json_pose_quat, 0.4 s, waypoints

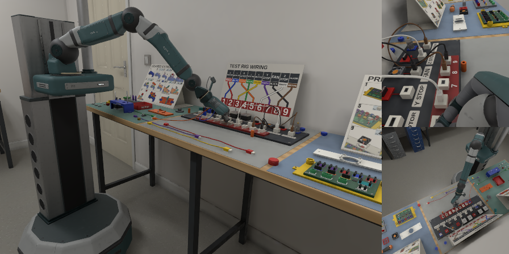R 670 417 43, 7 71 -70, 91 -33 -25, 0, tips 4 49 120, 22 26 111, 6 45 63. Base. Camera 1158 -530 297, -57 77 -27, 80 60 3
{"arm": {"position": [0.670, 0.417, 0.043], "rotation": [0.308, -0.782, -0.488, -0.234], "gripper": 0.000, "thumb": [0.004, 0.049, 0.120], "index": [0.022, 0.026, 0.111], "middle": [0.006, 0.045, 0.063]}, "base": [0.000, 0.000, 0.000]}

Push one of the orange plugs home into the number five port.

{"arm": {"position": [0.677, 0.419, 0.073], "rotation": [0.308, -0.779, -0.489, -0.241], "thumb": [0.018, 0.072, 0.109], "index": [0.021, 0.028, 0.113]}, "base": [0.000, 0.000, -0.001]}
